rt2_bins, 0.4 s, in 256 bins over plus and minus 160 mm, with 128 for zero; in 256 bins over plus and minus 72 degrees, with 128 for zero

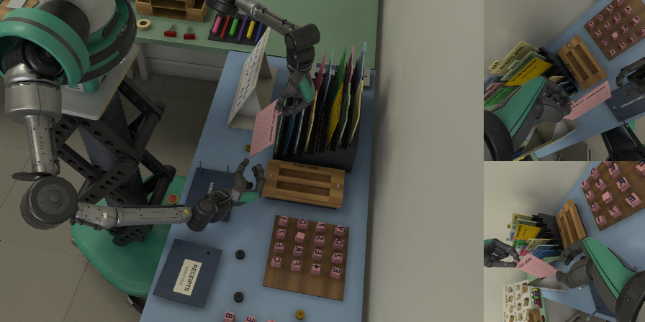R 458 -116 150, -11 99 1, 76 9 -64, 19, tips 15 29 124, 24 64 126, 6 64 125, -10 41 66, -21 39 60. L 502 31 231, -59 -5 -81, -80 -7 59, 0, tips 16 -39 124, 24 -54 125, 7 -53 125, -10 -42 56, -22 -41 51. Base. Camera 630 -882 1184, -15 59 -79, 97 25 0

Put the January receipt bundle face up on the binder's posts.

0 128 128 128 128 128 128 203 128 128 128 128 128 128 128 128 128 128 128 128 128 128 128 123 122 111 128 132 128 255 128 128 128 128 128 128 128 128 128 128 128 128 128 128 128 128 128 128
